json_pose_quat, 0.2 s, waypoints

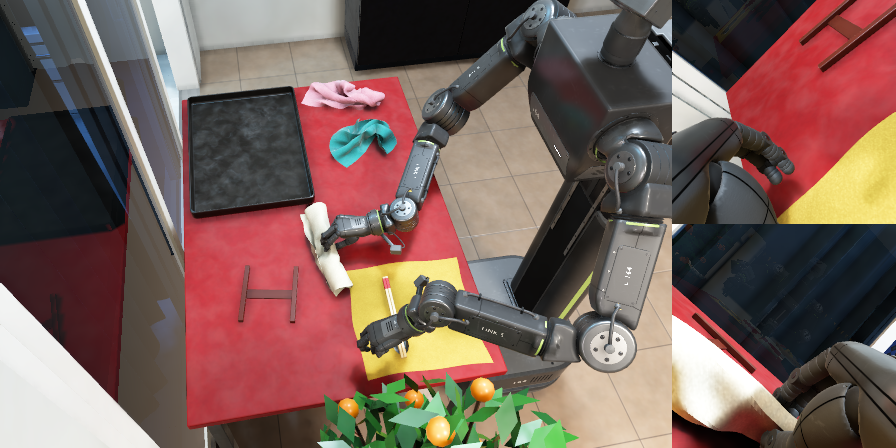R 589 1 32, 62 0 -79, 79 0 62, 7, tips 12 28 104, 20 47 105, 5 49 105, -9 36 47, -18 35 43. L 524 285 63, 0 0 -100, -100 1 0, 45, tips 13 -11 104, 20 -68 105, 6 -68 105, -8 -34 55, -18 -33 50. Base. Camera 705 749 1161, -10 -58 -81, -99 16 1
{"right": {"position": [0.589, 0.001, 0.032], "rotation": [0.232, 0.668, 0.669, 0.229], "gripper": 0.007, "thumb": [0.012, 0.028, 0.104], "index": [0.020, 0.047, 0.105], "middle": [0.005, 0.049, 0.105], "ring": [-0.009, 0.036, 0.047], "little": [-0.018, 0.035, 0.043]}, "left": {"position": [0.524, 0.285, 0.063], "rotation": [0.001, -0.704, 0.710, 0.000], "gripper": 0.045, "thumb": [0.013, -0.011, 0.104], "index": [0.020, -0.068, 0.105], "middle": [0.006, -0.068, 0.105], "ring": [-0.008, -0.034, 0.055], "little": [-0.018, -0.033, 0.050]}, "base": [0.000, 0.000, 0.000]}

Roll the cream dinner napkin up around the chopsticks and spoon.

{"right": {"position": [0.607, 0.001, 0.028], "rotation": [0.232, 0.668, 0.669, 0.228], "gripper": 0.000, "thumb": [0.014, 0.044, 0.099], "index": [0.018, 0.040, 0.103], "middle": [0.005, 0.042, 0.102], "little": [-0.018, 0.034, 0.043]}, "left": {"gripper": 0.044, "middle": [0.005, -0.068, 0.105], "little": [-0.018, -0.033, 0.049]}}
